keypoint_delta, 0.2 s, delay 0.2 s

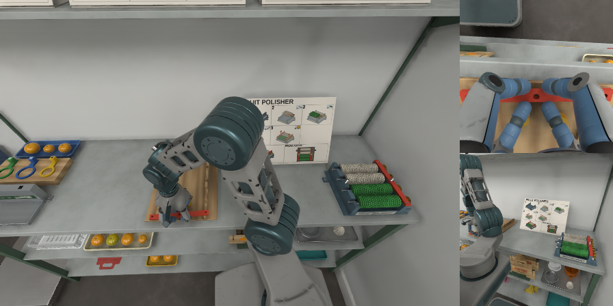R -188 684 336, 0 100 0, -76 0 65, 28, tips 0 -24 158, 24 0 158, 0 23 157, -24 0 158. Base. Camera 720, 0 73 68, 100 0 0

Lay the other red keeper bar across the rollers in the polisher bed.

R500499500480500517520501483t500523488i470500482m500467481r533500481
